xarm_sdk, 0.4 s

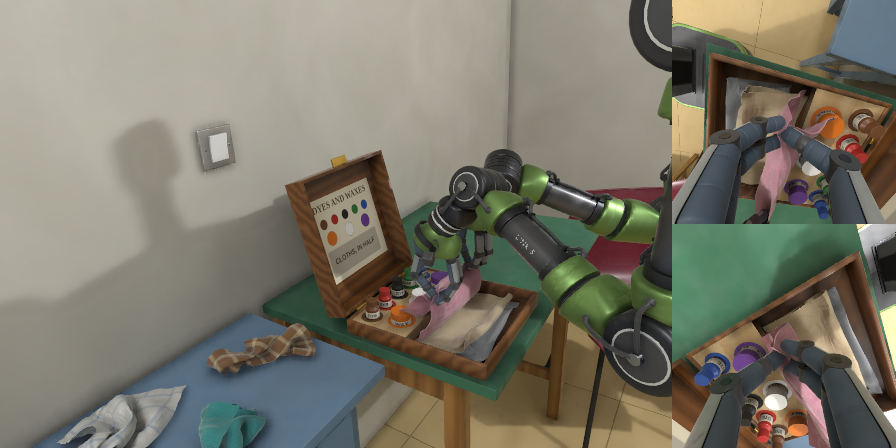R 464 -98 882, 4 0 -100, -91 41 -4, 0, tips 0 -7 145, 12 5 147, -12 4 146. L 453 96 896, 4 -1 -100, 98 18 4, 0, tips 0 5 142, 12 -7 145, -12 -8 145. Base. Camera 74 821 1357, 61 -72 -34, -78 -62 -10
right.set_servo_cartesian([464.4, -98.3, 881.7, -178.0, 0.9, -114.2])
right.set_gripper_position(0)
right.move_thumb(0.0, -6.9, 145.1)
right.move_index(11.5, 4.9, 146.7)
right.move_middle(-11.5, 4.3, 146.3)
left.set_servo_cartesian([452.9, 96.4, 896.4, 177.9, 0.7, 100.2])
left.set_gripper_position(0)
left.move_thumb(0.0, 5.5, 142.0)
left.move_index(11.5, -7.1, 144.7)
left.move_middle(-11.5, -7.6, 144.6)
base.move(0.0, 0.0, 0.0)

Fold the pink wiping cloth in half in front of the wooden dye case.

right.set_servo_cartesian([445.9, -97.6, 866.9, -176.7, 1.4, -114.2])
right.move_thumb(0.0, 14.7, 133.6)
right.move_index(11.5, -12.4, 138.1)
right.move_middle(-11.5, -11.7, 138.4)
left.set_servo_cartesian([445.1, 98.1, 874.5, 176.5, 1.0, 100.1])
left.move_thumb(0.0, -7.2, 135.7)
left.move_index(11.5, 4.8, 139.4)
left.move_middle(-11.5, 3.6, 139.5)
base.move(0.0, -0.1, 0.0)
